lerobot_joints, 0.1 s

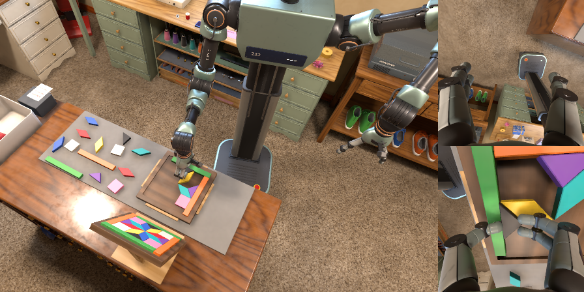R joints 8 8 91 8 -99 15, 461 -284 939, -1 0 -100, 96 -26 -1, 21, tips 0 -21 130, 12 18 131, -12 17 131. L joints -23 136 122 -61 47 -60, 411 362 1226, 0 0 -100, 0 -100 0, 126, tips 0 75 145, 12 -74 147, -12 -74 147. Torso joints 916. Base. Camera 1034 -94 2084, -54 -5 -84, -18 98 6
{"right_j1.pos": 8.0, "right_j2.pos": 7.7, "right_j3.pos": 90.8, "right_j4.pos": 7.8, "right_j5.pos": -99.0, "right_j6.pos": 15.4, "right_grip.pos": 17, "right_thumb_x.pos": 0.0, "right_thumb_y.pos": -20.9, "right_thumb_z.pos": 129.8, "right_index_x.pos": 11.5, "right_index_y.pos": 17.9, "right_index_z.pos": 130.6, "right_middle_x.pos": -11.5, "right_middle_y.pos": 17.3, "right_middle_z.pos": 131.2, "left_j1.pos": -23.0, "left_j2.pos": 136.1, "left_j3.pos": 122.1, "left_j4.pos": -60.9, "left_j5.pos": 46.9, "left_j6.pos": -59.7, "left_grip.pos": 100, "left_thumb_x.pos": 0.0, "left_thumb_y.pos": 75.1, "left_thumb_z.pos": 145.4, "left_index_x.pos": 11.5, "left_index_y.pos": -74.1, "left_index_z.pos": 146.5, "left_middle_x.pos": -11.5, "left_middle_y.pos": -74.1, "left_middle_z.pos": 146.5, "t1.pos": 916.1, "forward.pos": 0.0, "left.pos": 0.0, "turn_left.pos": 0.0}

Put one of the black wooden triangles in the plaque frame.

{"right_j1.pos": 8.0, "right_j2.pos": 7.7, "right_j3.pos": 90.4, "right_j4.pos": 7.8, "right_j5.pos": -98.5, "right_j6.pos": 15.4, "right_grip.pos": 14, "right_thumb_x.pos": 0.0, "right_thumb_y.pos": -19.7, "right_thumb_z.pos": 128.5, "right_index_x.pos": 11.5, "right_index_y.pos": 16.1, "right_index_z.pos": 129.7, "right_middle_x.pos": -11.5, "right_middle_y.pos": 15.9, "right_middle_z.pos": 129.8, "left_j1.pos": -23.0, "left_j2.pos": 136.1, "left_j3.pos": 122.1, "left_j4.pos": -61.0, "left_j5.pos": 46.9, "left_j6.pos": -59.7, "left_grip.pos": 100, "left_thumb_x.pos": 0.0, "left_thumb_y.pos": 75.2, "left_thumb_z.pos": 145.4, "left_index_x.pos": 11.5, "left_index_y.pos": -74.1, "left_index_z.pos": 146.5, "left_middle_x.pos": -11.5, "left_middle_y.pos": -74.1, "left_middle_z.pos": 146.5, "t1.pos": 916.1, "forward.pos": 0.1, "left.pos": 0.0, "turn_left.pos": 0.0}
